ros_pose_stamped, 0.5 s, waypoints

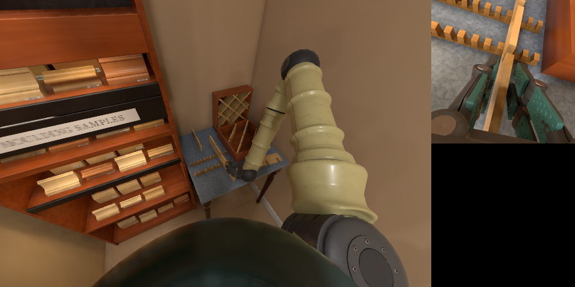R 567 -341 899, 70 1 -72, 1 -100 0, 22. Base. Head -25 46. Camera 123 -34 1689, 63 -29 -72, -42 -91 0
pose: {position: {x: 0.5673, y: -0.3414, z: 0.8991}, orientation: {x: -0.927, y: -0.003, z: -0.376, w: 0.003}}
gripper: {position: 0.0222}
base: {forward: 0.0000, left: 0.0000, turn_left: 0.000}
head: {pan: -0.431, tilt: 0.810}

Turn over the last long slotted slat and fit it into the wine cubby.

pose: {position: {x: 0.5674, y: -0.3418, z: 0.9059}, orientation: {x: -0.927, y: -0.003, z: -0.376, w: 0.003}}
gripper: {position: 0.0000}
base: {forward: -0.0002, left: 0.0000, turn_left: 0.000}
